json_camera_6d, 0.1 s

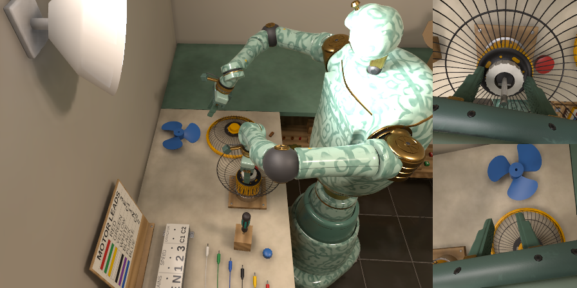R -24 -140 1397, -41 61 68, -2 -75 66, 36. L 122 108 1270, 2 67 74, 25 -72 65, 66. Base. Camera 1964, -2 -66 -75
{"right": {"position": [-0.024, -0.140, 1.397], "rotation": [-0.914, -0.253, -0.317, -0.023, -0.748, 0.663], "gripper": 0.036}, "left": {"position": [0.122, 0.108, 1.270], "rotation": [-0.968, -0.174, 0.183, 0.252, -0.721, 0.645], "gripper": 0.066}, "base": [0.000, 0.000, 0.000]}

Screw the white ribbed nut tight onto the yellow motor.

{"right": {"position": [-0.024, -0.140, 1.396], "rotation": [-0.914, -0.253, -0.317, -0.023, -0.748, 0.663], "gripper": 0.036}, "left": {"position": [0.122, 0.108, 1.271], "rotation": [-0.977, 0.169, -0.133, -0.215, -0.724, 0.656], "gripper": 0.066}, "base": [0.000, 0.000, 0.000]}
